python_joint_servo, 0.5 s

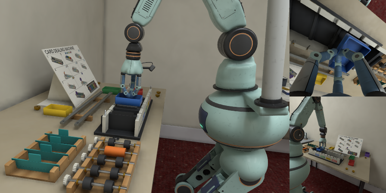R joints -1 20 127 0 24 -87, 366 8 113, 1 0 -100, 2 100 0, 0, tips 0 -9 146, 5 4 146, -5 4 146. Torso joints 267. Base. Camera 215 891 368, 10 -96 -28, -99 -12 7
arm.servo_j([-0.020, 0.351, 2.216, -0.008, 0.415, -1.527])
arm.gripper.move(0.000)
arm.move_thumb(0.000, -0.009, 0.146)
arm.move_index(0.005, 0.004, 0.146)
arm.move_middle(-0.005, 0.004, 0.146)
torso.move(0.267)
base.move(0.000, 0.000, 0.000)

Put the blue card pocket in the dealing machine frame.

arm.servo_j([-0.009, 0.388, 2.220, 0.021, 0.376, -1.563])
arm.gripper.move(0.020)
arm.move_thumb(0.000, 0.011, 0.133)
arm.move_index(-0.018, -0.011, 0.126)
arm.move_middle(0.020, -0.011, 0.125)
